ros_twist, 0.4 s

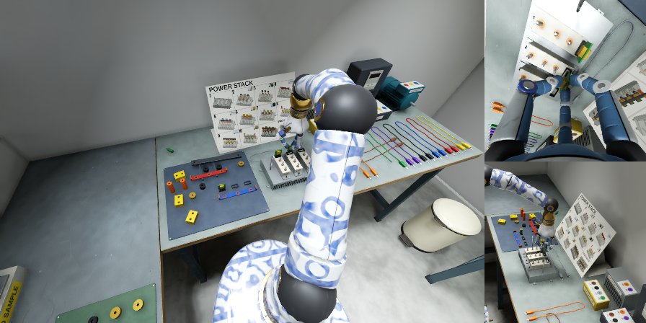R 543 -177 116, -5 0 -100, 99 9 -5, 12, tips 0 -12 146, 12 7 146, -13 8 146. Base. Camera 16 135 691, 64 -13 -76, -20 -98 0

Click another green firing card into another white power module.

twist: {linear: {x: 0.003, y: 0.000, z: -0.006}, angular: {x: 0.03, y: 0.02, z: 0.00}}
gripper: {position: 0.000}
thumb: {thumb_x: 0.000, thumb_y: 0.000, thumb_z: 0.000}
index: {index_x: 0.000, index_y: 0.000, index_z: 0.000}
middle: {middle_x: 0.000, middle_y: 0.000, middle_z: 0.000}
cmd_vel: {linear: {x: 0.000, y: 0.000}, angular: {z: 0.000}}
